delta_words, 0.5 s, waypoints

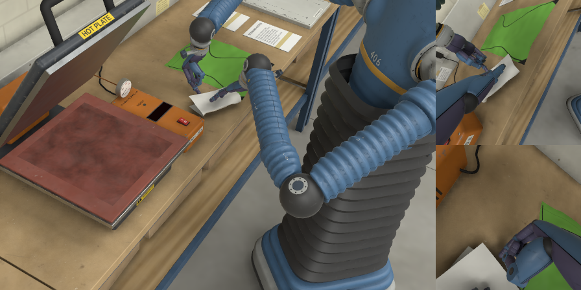R 67 1271 1655, 35 84 -42, -54 55 64, 0, tips 22 47 90, 16 42 143, 7 34 80, -9 31 71. L 217 1252 1519, 16 97 -19, 62 -25 -74, 31, tips 62 -120 84, 27 -161 111, 4 -172 117, -18 -163 112. Camera 2157, 7 68 73, 99 -11 0

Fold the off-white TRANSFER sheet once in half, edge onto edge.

R right 21 down 5 near 25 tipaway 0t500501500i500500500m500500500r500500500 L up 1t500500500i500500500m501501501r500501500
